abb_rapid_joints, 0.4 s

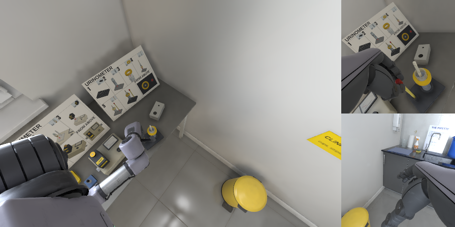R joints -50 3 125 -53 -44 112, 250 -358 257, 54 1 -84, 31 -93 19, 96, tips 15 -12 123, 26 105 124, 5 106 125, -16 106 122, -40 102 103. L joints -32 -3 116 -39 -66 82, 266 353 178, 15 -2 -99, -33 -94 -3, 8, tips 15 -35 123, 21 -56 125, 5 -59 126, -12 -43 56, -28 -41 50. Torso joints 634. Base. Head 49 64. Camera 201 47 967, 29 34 -90, 76 -65 0
T_ROB_R: MoveAbsJ [-50.1,3.5,125.3,-53.4,-43.9,112.2], vmax, fine, tool0;
T_ROB_R: g_MoveTo 96.0;
T_ROB_R: Set_thumb [15.0,-12.0,123.1];
T_ROB_R: Set_index [25.9,105.4,124.4];
T_ROB_R: Set_middle [5.0,106.3,125.3];
T_ROB_R: Set_ring [-16.1,106.2,121.7];
T_ROB_R: Set_little [-39.7,102.0,103.2];
T_ROB_L: MoveAbsJ [-32.2,-2.7,116.4,-39.1,-66.2,82.1], vmax, fine, tool0;
T_ROB_L: g_MoveTo 8.0;
T_ROB_L: Set_thumb [15.1,-34.5,123.5];
T_ROB_L: Set_index [21.3,-56.5,125.4];
T_ROB_L: Set_middle [5.0,-58.5,125.5];
T_ROB_L: Set_ring [-11.8,-43.2,55.5];
T_ROB_L: Set_little [-27.9,-40.7,50.5];
Set_torso [634.4];
Set_base [0.0,0.0,0.0];
Set_head [49.3,63.7];

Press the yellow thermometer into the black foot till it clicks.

T_ROB_L: MoveAbsJ [-32.7,-3.0,120.2,-38.3,-68.7,79.7], vmax, fine, tool0;
T_ROB_L: g_MoveTo 30.6;
T_ROB_L: Set_thumb [15.0,-23.2,123.9];
T_ROB_L: Set_index [22.4,-72.6,124.8];
T_ROB_L: Set_middle [5.0,-72.1,124.1];
T_ROB_L: Set_ring [-11.8,-42.2,60.5];
T_ROB_L: Set_little [-26.9,-37.7,55.5];
Set_base [0.0,-0.1,0.0];
